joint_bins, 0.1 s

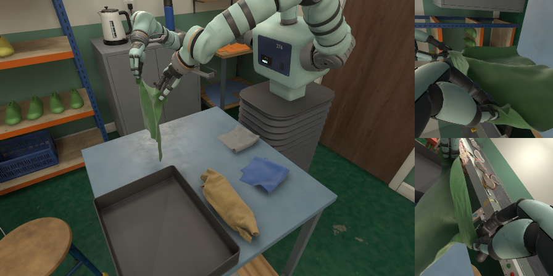R joints 75 45 -29 81 -126 81 148, 650 -122 257, 17 19 -97, 64 72 26, 0, tips 14 43 103, 18 55 105, 4 33 102. L joints 143 39 -146 83 17 27 50, 648 76 256, 62 5 -78, 5 99 11, 0, tips 13 -34 105, 18 -40 105, 3 -40 106. Torso joints 201. Base. Camera 854 686 576, -41 -68 -60, -85 52 -1

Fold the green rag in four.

126 126 128 127 126 125 129 0 128 128 128 128 128 128 128 128 128 125 127 129 125 128 128 127 1 128 128 128 128 128 128 128 128 128 128 128 128 128
